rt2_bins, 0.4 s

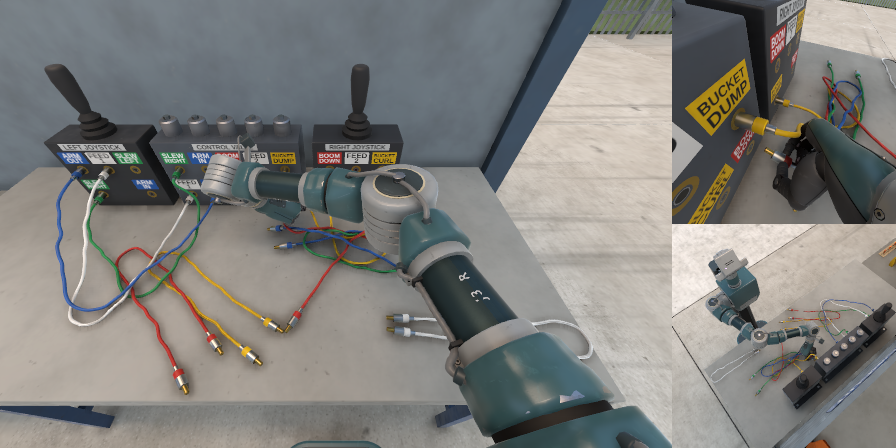R 627 130 35, 46 15 -87, 1 -99 -17, 1, tips 18 36 106, 18 59 109, 6 45 63, -10 43 56, -22 42 51. Base. Head 0 47. Camera 133 0 515, 68 0 -73, 0 -100 0

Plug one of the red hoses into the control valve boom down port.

0 132 129 126 129 129 130 255 128 128 128 128 128 128 128 128 128 128 128 128 128 128 128 128 128 128 128 128
